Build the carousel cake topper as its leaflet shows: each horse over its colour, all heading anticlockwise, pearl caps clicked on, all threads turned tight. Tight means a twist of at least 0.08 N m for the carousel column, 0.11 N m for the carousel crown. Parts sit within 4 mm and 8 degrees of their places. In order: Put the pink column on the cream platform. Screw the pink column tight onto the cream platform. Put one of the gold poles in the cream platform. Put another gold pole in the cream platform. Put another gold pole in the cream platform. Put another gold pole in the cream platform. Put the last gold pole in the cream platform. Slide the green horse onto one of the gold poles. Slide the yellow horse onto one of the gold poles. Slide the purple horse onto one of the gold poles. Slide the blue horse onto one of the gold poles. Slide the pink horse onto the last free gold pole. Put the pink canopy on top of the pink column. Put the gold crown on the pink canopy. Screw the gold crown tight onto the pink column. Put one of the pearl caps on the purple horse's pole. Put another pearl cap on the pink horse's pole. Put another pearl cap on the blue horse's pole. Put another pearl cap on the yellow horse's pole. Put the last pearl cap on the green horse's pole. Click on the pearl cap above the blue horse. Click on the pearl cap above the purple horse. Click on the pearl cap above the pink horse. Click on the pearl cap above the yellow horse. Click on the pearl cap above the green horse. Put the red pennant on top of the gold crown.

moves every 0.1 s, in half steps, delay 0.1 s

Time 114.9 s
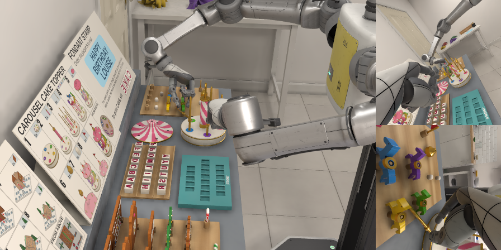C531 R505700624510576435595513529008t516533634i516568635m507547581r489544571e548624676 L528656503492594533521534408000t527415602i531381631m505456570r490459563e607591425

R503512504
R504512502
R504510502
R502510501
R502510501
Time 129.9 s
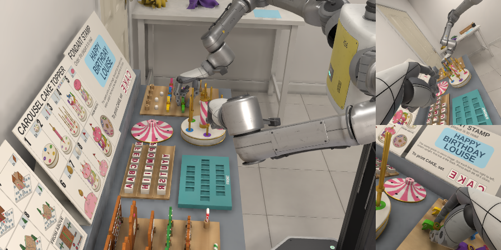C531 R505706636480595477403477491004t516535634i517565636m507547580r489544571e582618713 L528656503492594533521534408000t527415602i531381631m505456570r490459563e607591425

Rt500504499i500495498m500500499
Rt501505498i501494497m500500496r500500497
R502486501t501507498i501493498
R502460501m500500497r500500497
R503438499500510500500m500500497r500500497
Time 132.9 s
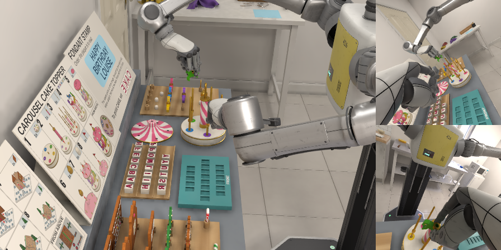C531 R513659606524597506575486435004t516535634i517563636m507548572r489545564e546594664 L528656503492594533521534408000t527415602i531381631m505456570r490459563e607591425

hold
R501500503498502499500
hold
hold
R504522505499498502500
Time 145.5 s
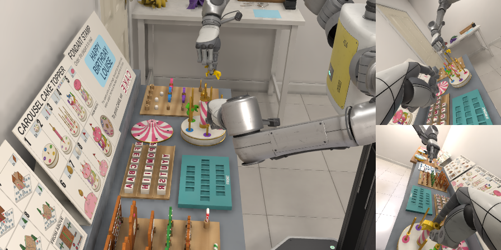C531 R529658609511597479459486410004t516535634i517563636m507547572r489545563e581581704 L528656503493594533521534408000t527415602i531381631m505456570r490459563e607591425

R502556501
R499550502499500497500
R502540501
R504530502t502507498i500495498
R504530502496502503500
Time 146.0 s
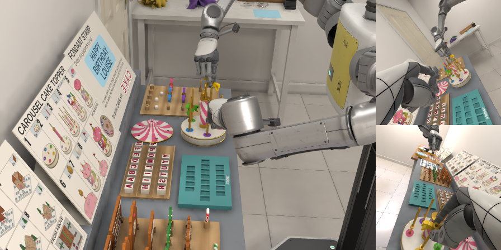C531 R528670609514597480459487410004t516535634i517563636m507547572r489545563e577588704 L528656503492594533521534408000t527415602i531381631m505456570r490459563e607591425

R504538502493502505500
R504548505490500506500
R504554505490500506500
R503560504491500504500
R504558502494500504500
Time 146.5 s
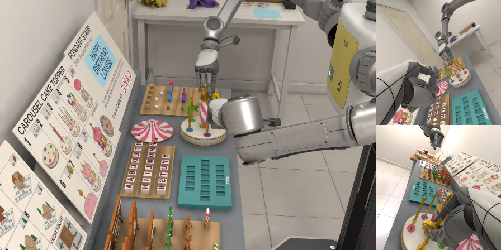C531 R529683609510596474459480411003t516536634i517564636m507547572r489545563e577603708 L528656503492594533521534408000t527415602i531381631m505456570r490459563e607591425

R503548499
R503534499
R503516499
R504504502
hold
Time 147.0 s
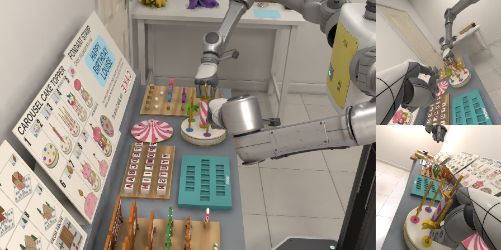C531 R529692609509595472459478411003t516536634i517564636m507547572r489545563e576611709 L528656503492594533521534408000t527415602i531381631m505456570r490459563e607591425

hold
hold
Rt501504499i501495499
Rt500501500i500498500
Rt500499500i500501500
hold
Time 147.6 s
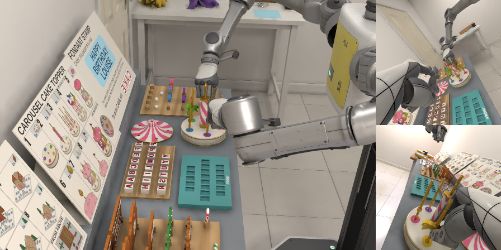C531 R529692609509595472459478412004t516536634i517564636m507547572r489545563e576611709 L528656503492594533521534408000t527415602i531381631m505456570r490459563e607591425

Rt500499500
Ri500501500
Rt499497500i499503500
Rt499496500i499506500m500500502r500499502
Ri499505500m500501504r500499505
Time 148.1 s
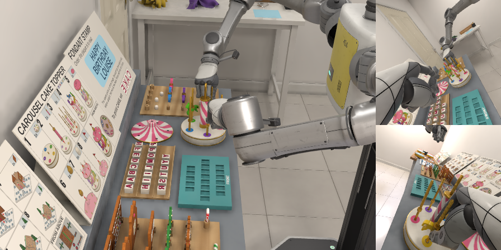C531 R529692609509595472459478412009t515532634i516568636m507547572r489545564e576611709 L528656503492594533521534408000t527415602i531381631m505456570r490459563e607591425

Rt500499500r500499506
Rm499501504r500499505
hold
R502494501r500500502
R502470501m500500502
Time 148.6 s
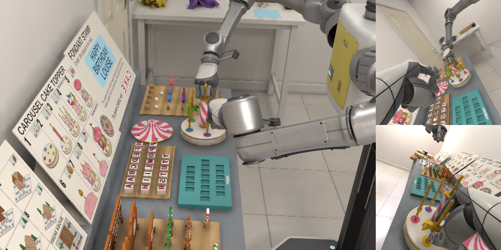C531 R529692609509595472459478412013t515531634i516571636m506548577r490543570e576611709 L528656503492594533521534408000t527415602i531381631m505456570r490459563e607591425

R502442501
R502412501
R502396501500498500500m500499501
R500400504500484500500m500499501
R495422511498464499500m500499501
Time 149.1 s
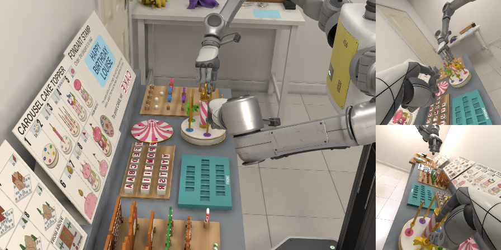C531 R529671609510596472463478410012t515531634i516571636m507547579r490544571e580596709 L528656503492594533521534408000t527415602i531381631m505456570r490459563e607591425

R488456519499436497500
R483482525501414498500
R483498525501400498500e407518426
R484504523501396498500e400520409
R486506522501396498500e401522396
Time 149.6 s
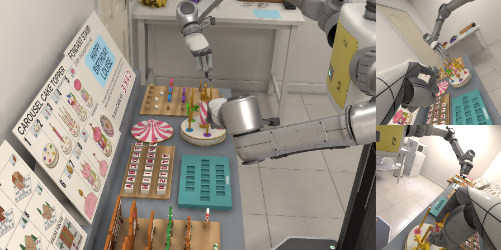C531 R526666615525595483523477405012t515531634i516571636m507547580r490544571e569597700 L528656503493594533521534408000t527415602i531381631m505456570r490459563e607591425

R487508525503396499500e409520388
R488510528503396499500e420518388
R487512529503396499500e431516389
R486514531503396499500e443512395
R488516532503396499500e457490400
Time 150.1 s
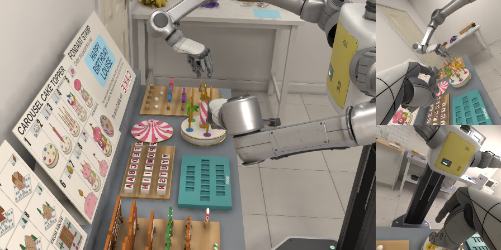C531 R521668623527596511592478467012t515531634i516571636m507547580r490544571e547601671 L528656503492594533521534408000t527415602i531381631m505456570r490459563e607591425

R489518535503396499500e468466403
R489516535504396502500e480448411
R490516538504396502500e491452435
R490516538502396501500e498458459
R489520539503394499500
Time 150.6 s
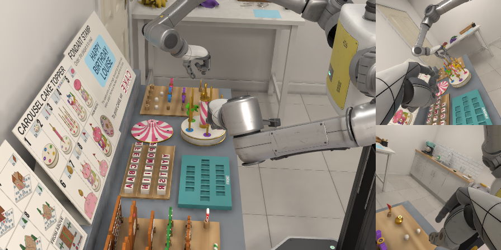C531 R518672632510596528587478544012t515531634i516571636m507547580r490544571e544591656 L528656503492594533521534408000t527415602i531381631m505456570r490459563e607591425

R489520539502396501500
R492522538502396501500
R492520538502396501500
R492520538502396501500
R493522537500396500500
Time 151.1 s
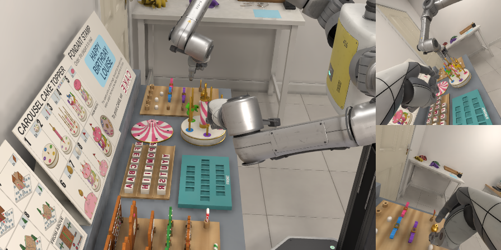C531 R513678643481595524511478597012t515531634i516571636m507547580r490544571e549579659 L528656503493594534521534408000t527415602i531381631m505456570r490459563e607591425

R494522535500396500500
R494522535500396500500
R493524532500396500500e559500609
R494524530500396500500e580524639
R494526529500398500500e605552663
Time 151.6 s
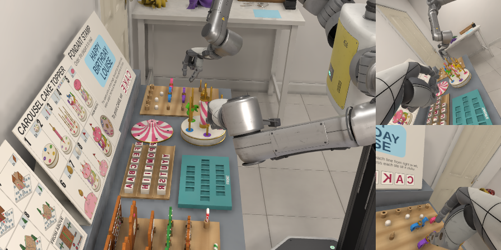C531 R509684650470596500430478568012t515531634i516571636m507547580r490544571e563576683 L528656503492594534521534408000t527415602i531381631m505456570r490459563e607591425

R494526530499398502500e624570662
R491538536498408504500e615576632
R490550538498422504500e584574590
R494556526499452502500e543570551
R498554513497480501500e515564528
